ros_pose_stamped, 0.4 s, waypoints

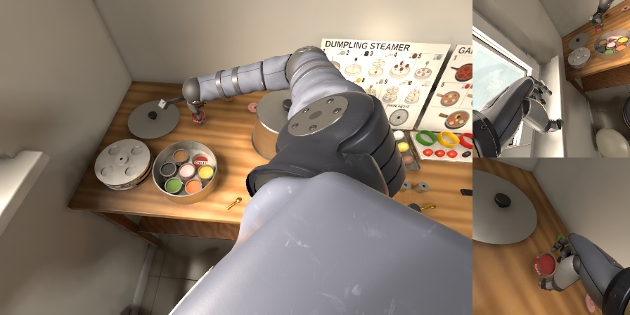R 547 -463 908, -6 -8 -100, 81 -58 0, 45, tips 15 6 124, 15 87 126, 7 44 74, -10 40 66, -21 39 60. L 420 260 1255, 0 0 -100, -77 63 0, 40, tips 15 -9 124, 15 -84 126, 6 -44 74, -10 -40 66, -21 -39 59. Base. Head -56 58. Camera 89 -57 1529, 30 -44 -85, -83 -56 0
right_pose: {position: {x: 0.5471, y: -0.4628, z: 0.9084}, orientation: {x: 0.888, y: 0.458, z: -0.045, w: 0.022}}
right_gripper: {position: 0.0446}
right_thumb: {thumb_x: 0.0150, thumb_y: 0.0060, thumb_z: 0.1241}
right_index: {index_x: 0.0149, index_y: 0.0873, index_z: 0.1256}
right_middle: {middle_x: 0.0066, middle_y: 0.0440, middle_z: 0.0736}
right_ring: {ring_x: -0.0096, ring_y: 0.0399, ring_z: 0.0658}
right_little: {little_x: -0.0213, little_y: 0.0387, little_z: 0.0596}
left_pose: {position: {x: 0.4203, y: 0.2605, z: 1.2552}, orientation: {x: -0.427, y: 0.904, z: 0.002, w: 0.000}}
left_gripper: {position: 0.0396}
left_thumb: {thumb_x: 0.0153, thumb_y: -0.0093, thumb_z: 0.1243}
left_index: {index_x: 0.0154, index_y: -0.0843, index_z: 0.1255}
left_middle: {middle_x: 0.0062, middle_y: -0.0435, middle_z: 0.0742}
left_ring: {ring_x: -0.0098, ring_y: -0.0402, ring_z: 0.0658}
left_little: {little_x: -0.0213, little_y: -0.0394, little_z: 0.0593}
base: {forward: 0.0000, left: 0.0000, turn_left: 0.000}
head: {pan: -0.976, tilt: 1.013}

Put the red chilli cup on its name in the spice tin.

right_pose: {position: {x: 0.5468, y: -0.4630, z: 0.8995}, orientation: {x: 0.888, y: 0.458, z: -0.044, w: 0.022}}
right_gripper: {position: 0.0175}
right_thumb: {thumb_x: 0.0150, thumb_y: 0.0183, thumb_z: 0.1242}
right_index: {index_x: 0.0149, index_y: 0.0746, index_z: 0.1256}
right_middle: {middle_x: 0.0067, middle_y: 0.0440, middle_z: 0.0737}
right_ring: {ring_x: -0.0097, ring_y: 0.0399, ring_z: 0.0659}
right_little: {little_x: -0.0207, little_y: 0.0388, little_z: 0.0590}
left_pose: {position: {x: 0.4202, y: 0.2608, z: 1.2552}, orientation: {x: -0.427, y: 0.904, z: 0.002, w: 0.000}}
left_thumb: {thumb_x: 0.0153, thumb_y: -0.0095, thumb_z: 0.1243}
left_index: {index_x: 0.0154, index_y: -0.0838, index_z: 0.1255}
left_middle: {middle_x: 0.0062, middle_y: -0.0435, middle_z: 0.0743}
left_ring: {ring_x: -0.0099, ring_y: -0.0401, ring_z: 0.0654}
left_little: {little_x: -0.0211, little_y: -0.0394, little_z: 0.0593}
base: {forward: -0.0001, left: 0.0000, turn_left: 0.000}
